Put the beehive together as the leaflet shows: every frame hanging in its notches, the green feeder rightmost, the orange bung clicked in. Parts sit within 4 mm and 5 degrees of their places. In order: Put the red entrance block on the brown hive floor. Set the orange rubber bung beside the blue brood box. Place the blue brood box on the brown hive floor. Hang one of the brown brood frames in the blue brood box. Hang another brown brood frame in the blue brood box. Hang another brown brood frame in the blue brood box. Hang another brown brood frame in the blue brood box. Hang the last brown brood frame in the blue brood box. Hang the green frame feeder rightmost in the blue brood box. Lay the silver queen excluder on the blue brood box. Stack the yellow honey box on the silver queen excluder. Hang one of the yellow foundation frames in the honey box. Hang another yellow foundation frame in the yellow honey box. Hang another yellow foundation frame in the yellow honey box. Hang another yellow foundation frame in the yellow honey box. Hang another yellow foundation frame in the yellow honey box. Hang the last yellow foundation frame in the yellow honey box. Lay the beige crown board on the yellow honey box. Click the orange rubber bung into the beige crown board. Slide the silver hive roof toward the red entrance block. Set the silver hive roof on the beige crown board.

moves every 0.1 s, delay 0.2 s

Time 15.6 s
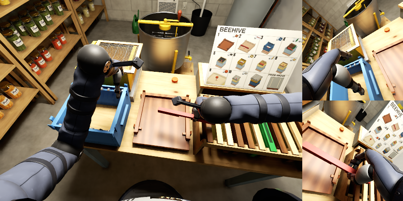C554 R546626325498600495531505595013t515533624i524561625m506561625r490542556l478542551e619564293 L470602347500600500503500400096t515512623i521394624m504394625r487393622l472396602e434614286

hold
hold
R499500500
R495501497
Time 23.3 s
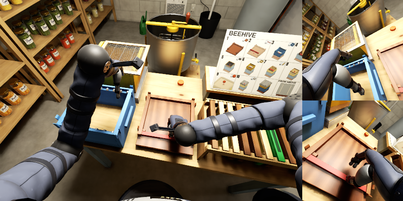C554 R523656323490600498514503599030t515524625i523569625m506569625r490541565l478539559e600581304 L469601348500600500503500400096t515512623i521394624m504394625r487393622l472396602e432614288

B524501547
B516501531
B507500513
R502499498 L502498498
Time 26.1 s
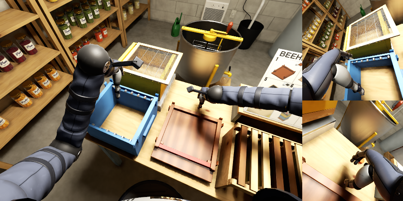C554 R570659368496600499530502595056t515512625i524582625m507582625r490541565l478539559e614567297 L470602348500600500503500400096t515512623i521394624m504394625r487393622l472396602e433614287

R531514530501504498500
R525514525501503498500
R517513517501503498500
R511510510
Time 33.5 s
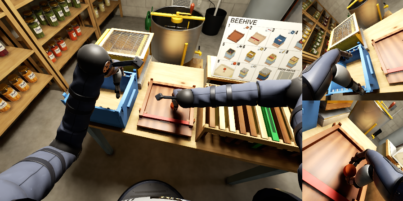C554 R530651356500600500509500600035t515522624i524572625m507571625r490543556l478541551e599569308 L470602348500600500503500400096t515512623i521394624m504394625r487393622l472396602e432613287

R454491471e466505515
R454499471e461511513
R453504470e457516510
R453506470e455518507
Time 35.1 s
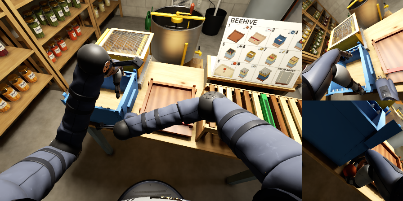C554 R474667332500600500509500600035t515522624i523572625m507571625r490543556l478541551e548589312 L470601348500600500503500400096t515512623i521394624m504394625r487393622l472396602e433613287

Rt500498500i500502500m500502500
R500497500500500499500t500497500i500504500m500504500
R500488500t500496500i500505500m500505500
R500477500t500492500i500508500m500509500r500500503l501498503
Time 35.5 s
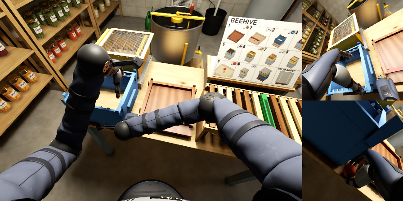C554 R475668332499600500509500600040t515519625i524574626m507573626r490543556l478541551e548590312 L470601348500600500503500400096t515512623i521394624m504394625r487393622l472396602e433613287

R500472500r500498506l501498505e504484509
R500473500r500498504l500499504
R500484500r500498505l500500502
R500495500r500499505l500500502
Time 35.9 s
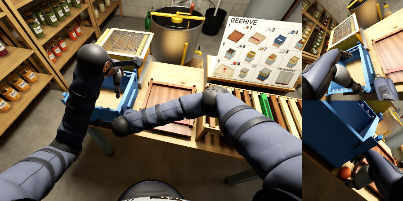C554 R475658332500600500509500600055t515512625i524582626m507582626r490542560l479539555e549586314 L470601348500600500503500400096t515512623i521394624m504394625r487393622l472396602e433613287

hold
Rr500500502
R500499500500499500500r500500501l501500502 L499500500500501500500
R503494499501497500500 L495501500501503501500e491499498
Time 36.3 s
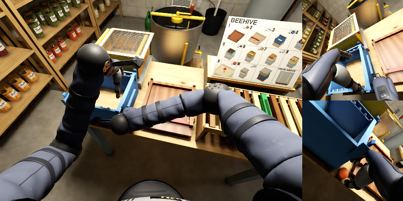C554 R475655332500600500509500600057t515511625i524582626m507582626r490540565l478539557e550584315 L470601348500600500503500400096t515512623i521394624m504394625r487393622l472396602e433613287

R507489499501494499500 L490502500501507501500e479498496
R512481498502489498500l500500501 L484503499502512502500e468497492
R517473498502484497500 L477505500503517503500
R523465497503479496500 L470506500504522503500
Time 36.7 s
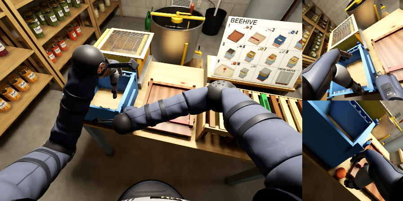C554 R477652332501600501502499600057t515511625i524582626m507582626r490540566l479539559e552582316 L467602348499600501495501400096t515512623i521394624m504394625r487393622l472396602e428613286

R525460497504475495500t500501500e538460509 L465507500504526504500
R522458498504473495500e536456506 L463507500505527504500
R514459500504473495500e532456503 L462508500505527504500
R501464503504473495500 L461508500505527504500
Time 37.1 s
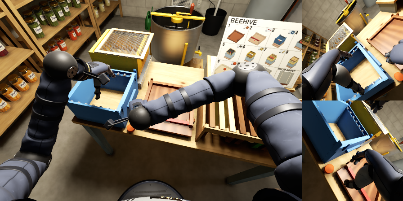C554 R486636331506599508469494595056t515511625i524582626m507582626r490540566l478539559e566569320 L453605348494599508461505408096t515512623i521394624m504394625r487393622l472396602e411612278

R488469506504473494500 L461508501505527504500
R473475510504473495500 L461508501505528505500
R461481513504472495500e478474504 L461508501504528505500e479487487
R454488515504472495500e469478504 L462508501504527504500
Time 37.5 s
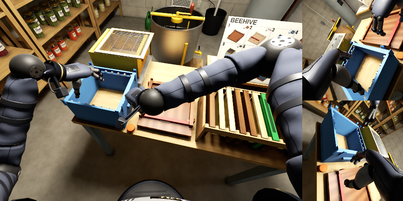C554 R485621333509598518433492574056t515511625i524582626m507582626r490540566l478539559e574552321 L436608349493598519427508432096t515512623i521394624m504394625r487393622l472396602e395608267

R452495515504473495500e464485503 L462508501505527504500
R453503515504474496500e460490501 L462508501505528505500
R455508514504475496500e460493499 L463507501505527505500
R462511512504478497500 L468506500504523504500
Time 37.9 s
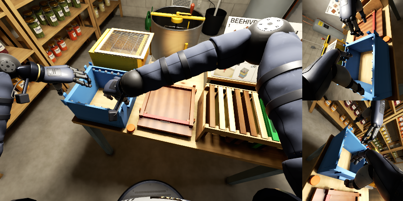C554 R465617340507596527408496539056t515511625i524582626m507582626r490540566l478539559e562542323 L420612350497596528405506468096t515512623i521394624m504394625r487393622l472396602e387603263

R469511510503482498500e473509499 L475505500503518504500
R479509507502488498500e481511499 L483504500502513503500
R488506504502493499500e489510499 L490502500501508502500
R495504502501496500500e497509500 L495501500501504501500
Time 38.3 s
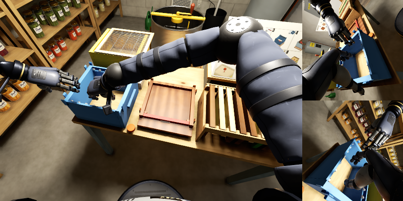C554 R450621345503594533400499510056t515511625i524582626m507583626r490540566l478539559e547542322 L407615350501594534400501500096t515512623i521394624m504394625r487393622l472396602e384598265

Re501502500
R500500500
hold
hold
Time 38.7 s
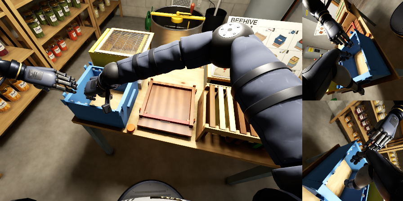C554 R447622346501594534400500505056t515511625i524582626m507583626r490540566l478539559e544544322 L405614350502594535400500505096t515512623i521394624m504394625r487393622l472396602e383596266

hold
B503500494
B509500479
L502501501 B517499461
R503501503 L503501504 B522499450
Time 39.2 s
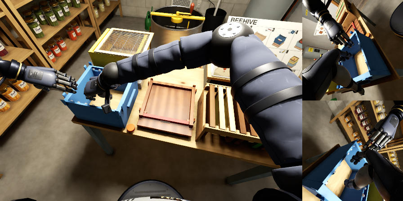C554 R447622346501594534400500505056t515511625i524582626m507583626r490540566l478539559e544544323 L405614350502594535400500505096t515512623i521394624m504394625r487393622l472396602e383596266

L503501504 B522499451
B518499461
B510500478
R498498496
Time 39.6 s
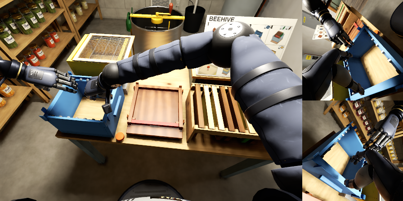C554 R447622346501594534400500505056t515511625i524582626m507583626r490540566l478539559e544544321 L405615350502594534400500505096t515512623i521394624m504394625r487393622l472396602e383596265

R497498496 L497498496
hold
hold
L502501501
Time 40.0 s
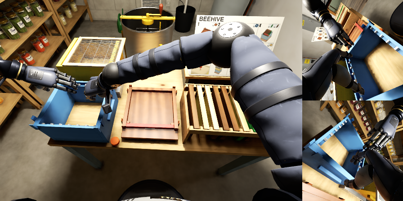C554 R447622346501594534400500505056t515511625i524582626m507583626r490540566l478539559e544544323 L405614350502594535400500505096t515512623i521394624m504394625r487393622l472396602e383596267

hold
hold
hold
hold
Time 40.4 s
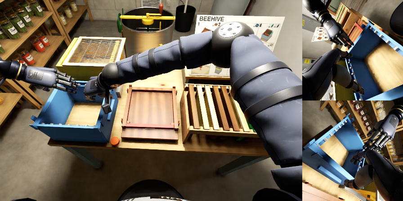C554 R447622346501594534400500505056t515511625i524582626m507583626r490540566l478539559e543544322 L405614350502594534400500505096t515512623i521394624m504394625r487393622l472396602e383596266

hold
Rt500499500i500502500m499499499
Rt500494501i498508501m498486493
Rt500485500i495515500m498472480
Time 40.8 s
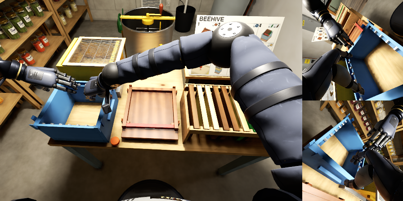C554 R447622346501594534400500505056t515511625i524582626m507583626r490540566l478539559e544544322 L405614350502594535400500505096t515512623i521394624m504394625r487393622l472396602e383596266

Rt500480499i494519499m500467462
Rt500483497i494515497m501475461
Rt500490498m501489471
hold
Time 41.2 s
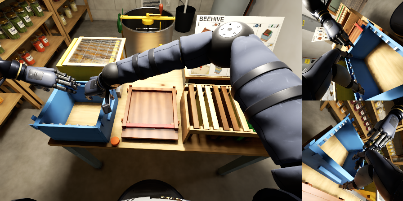C554 R447622346501594534400500505063t515498625i519597626m505555605r490540566l478539559e544544322 L405614350502594535400500505096t515512623i521394624m504394625r487393622l472396602e383596266

Rm500499494
Rm500500497
hold
R500502500t500507501i499486502 L498501500t500493501i500507501m500508500r500508500l500505503
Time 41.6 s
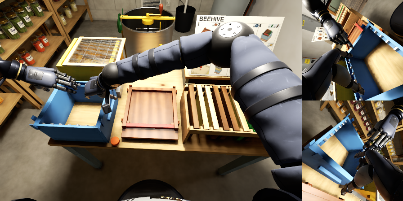C554 R447622346501594534400500505071t515488623i516605624m506543575r490540566l478539559e544544322 L405614350502594535400500505096t515512623i521394624m504394625r487393622l472396602e383596266

R500506500t500511501i499482502e500510501 L492504499t500489501i500512501m500512500r500512500l500509505
R499509500t500512501i500484501e501514501 L482509499t500488501i500513501m500512500r500512500l500509504e497498497
R500510500t500512500i500488500e500514501 L471515499t500488500i500512500m500512500r500512500l501510504
R499509500t500512500i500488500e501512500 L465518498t500488500i500511500m500512500r500512500l501508503e497500499
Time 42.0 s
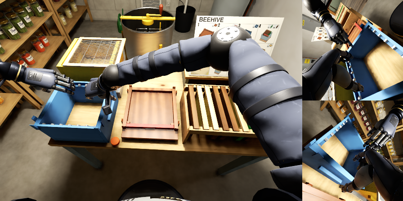C554 R447624346501594534400500505056t515496624i515591625m506544574r490540566l478539559e544547322 L402617350502594535400500505085t515504624i521404626m504403625r488402622l472402606e383596265

Rt500513500i500488500e500506500 L462518499t500487500i500511500m500512500r500512500l500513502e496494499
Rt500512500i500490500 L467517499t500487500i500511500m500512500r500512500l500515501
Rt500511500i500495500 L476512499t500489500i500511500m500512500r500512500
Rt500499500 L487506499t500499500i500501500m500501500r500506500l500504499
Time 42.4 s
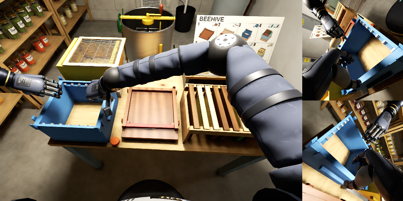C554 R447626346501594534400500505034t515511624i515577625m506544574r490540566l478539559e544550322 L387624349503594534400501505056t515489624i521418626m504417625r488417622l473416610e381594264

Rt500504500i500492499m500500499r500500499l501500499 L495502499t501488498i500506499m500503499r500504500l500502500
Rt500503500i500498500m500500501r500500501l501500500 Lt500497500i500503500m500503500r500502500
Rr500500501 L500500500t500497500
Ri500499500m500500501r500500501l500500501 Lt500493499i500505499m500503500l500501500
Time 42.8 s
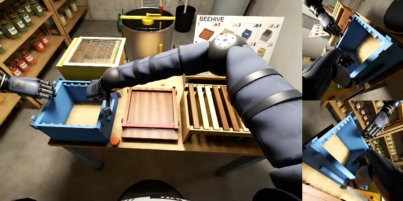C554 R447626346501594534400500505025t515517625i515570625m506543573r490540566l479539559e544550322 L382626349502594535400501505039t516479624i521426625m504424625r488426622l472424609e380593265

R501503500t500502500i500501500 L501503500t500501500i500501500m500501500
R501509499e502515500 L501509500499500501500i500499500
R501516499e505526499 L501516499
R502522500e503530498 L501522499500499500500
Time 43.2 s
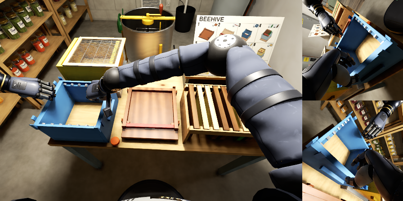C554 R447627346501594534400500505022t515520625i515571625m506543574r490540567l479539560e544551322 L382627349502594534400500505031t516475624i521430625m504428625r488427622l472425609e380593265

R502522500500500499500t500505500i500495500e502528497 L501523499500499500500t500496500i500505500m500505500r500505500l500505500
R501516499e501522497 L501516500i500505500
R501509500t500505500e503516497 L500509500i500505500m500505500r500505500l500505500
Rt500505500i500495500e502510498 L500504499t500497500i500505500m500505500r500505500l500505500
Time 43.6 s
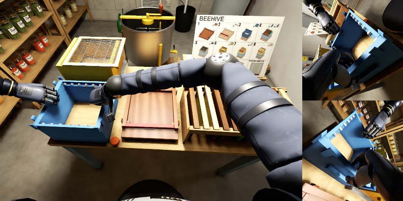C554 R447635345502594534400501505018t515523625i515570625m506543574r490540567l479539560e545562321 L382636349501594534400500504031t515477624i521430625m504430625r488430622l472428609e382595264

R501501500t500505500i500495500 Lt499497500i500505500m500505500r500505500l500505500
R500500500t500505500i500495500e503509498 Li500505500m500505500r500505500l500505500
Rt500504500i500495500e502510498 Lt500497500i500503500m500500499r500505500l500506500
Rt500505500e502509498 Lt500496501i500500499m500499500r500501500l500506500
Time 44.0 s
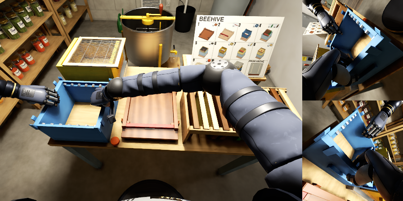C554 R447637346502594534400501505009t515529625i516564626m506543574r490540567l479539560e546567321 L382638349501594534400500505022t515473624i521436626m504436626r488436622l472434609e382596264

Rt500505498i500494498r500500499 L499500500i500499500l500506500
R500501500t501517494i503482493m500500498r500500497l500500498 Lt500496500r500499499l501506500
Rt503528488i505471487m500500497 Lt500498499m500501500r500502499l501500500
Rt503532485i506468484r500500497l501500497 Lt501491497i500504499m500503499
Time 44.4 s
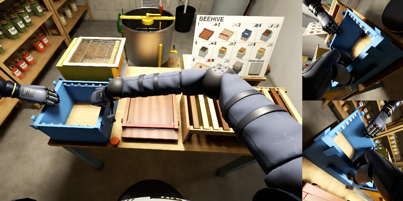C554 R447637346502594534400501505006t515532625i515563626m506543574r490540566l479539560e547571320 L382638349501594534400500505019t515470625i521436625m504435626r487436622l472440610e382596264

Rm500500497r500500497 Lt501490497i500505498r500501500
Rt503531486m500500497r500500497l501501498 Lt501490497i500506498m500503499r500502500l501501499
Rm500500497r500500497l501500498 Lt501489498m500503499r500502499
Rm500500497r500500497l500500498 Lt501488497m500504499r500503499
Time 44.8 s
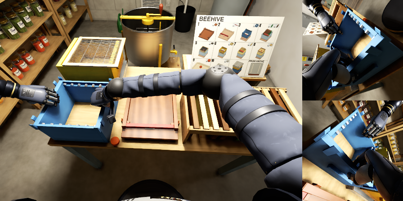C554 R447638346502594534400500505004t516533624i516562625m506543571r490540562l479539556e547571320 L382638349501594534400499505016t515468624i521436625m504436625r487436622l472439610e382596264

Lt501487496i499506498
Rm500500497r500501497l500500498 Lt501486495i499507498
hold
Rm500500497r500501498l500501498 Lt501484495i500508498m500505498l500501500
hold
Lt502482494i500509498r501504499
Rm500501498r499501499l500501499
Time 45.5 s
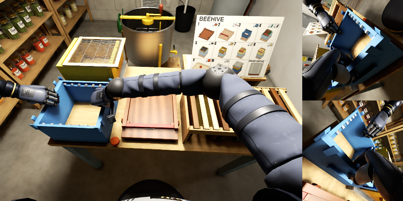C554 R447638346502594534400500505004t516533624i516562625m506544565r490541557l479540552e547571320 L382638349501594534400499505015t515467624i521437625m504436625r487436622l472439609e382596264

R500498499 L500499500t502480493i499510497m501506498l501502500
R500494499 L500495500
R499488500t504531486m500501500r500502499 L500489500t502478491i500511496
R500479500 L500480500
R502470498 L502469499t502475490i500513496m500508497r500505498
R505463497 L506464499
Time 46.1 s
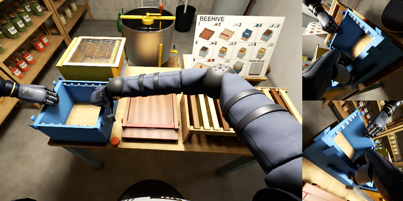C554 R448636345502594534400501505005t516533624i516561625m506545563r490542556l478541551e548570319 L383637348501594533400499505015t516467624i521437625m505437625r488437622l472440609e382596263

R508461498 L509460498t502473489i499514495
R515465498 L515463498
R524472498 L524472498t502471487i499515494m500509496
R534481497 L535481497
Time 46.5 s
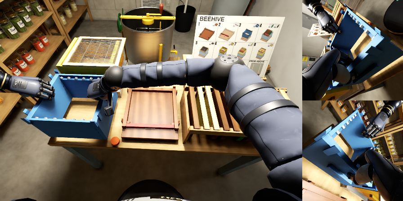C554 R449623345502594534400501505005t516533624i516561625m506545563r490543556l478541551e551563321 L384623349501594534400499505015t516467624i522437625m505437625r487437621l472441609e380592264

R544489497e541491499 L544489497t503469486i498516494
R549494496e545492496 L550495497
R551497496e549495492 L551497497t503467485i499517494m500510496r501505498
R550497496e548495489 L551497496
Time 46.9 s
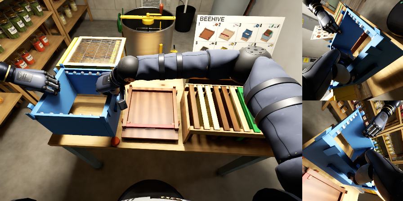C554 R463615345502594534400501505005t516533624i516561625m506545563r490543556l478541551e565558322 L398616348501594534400499505014t516467624i522438625m504437625r487437621l472441609e381594263

R550498496e546495486 L551497496
R550497496e547496482 L551497496
R550497496e546496479 L551497496
R551497496e545493476 L551497496
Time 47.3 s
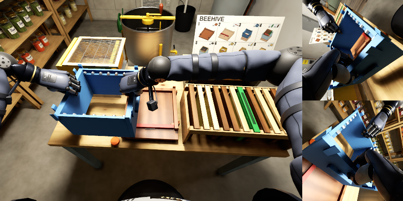C554 R485615344502594534400500505005t516533624i516561625m506545563r490543556l478541551e586556317 L420616347501594534400499505014t516467624i522438625m504437625r488437621l472441609e386600265

R550498496e541493474 L551497497
R550497497e539493471 L550496497
R550497496e538492468 L550497496
R547497498e532494469 L547497498
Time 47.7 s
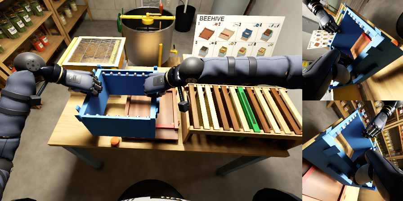C554 R507614343502594534400500505005t516533624i516561625m506545563r490543556l478541551e606554307 L442615346501594534400499505014t516467624i522438625m504437625r488437621l472441609e393605269

R540497503e524496474 L540497503
R530499510e515497483 L530498510
R518500519e503498496 L518500519
R509500526e496499505 L509500526
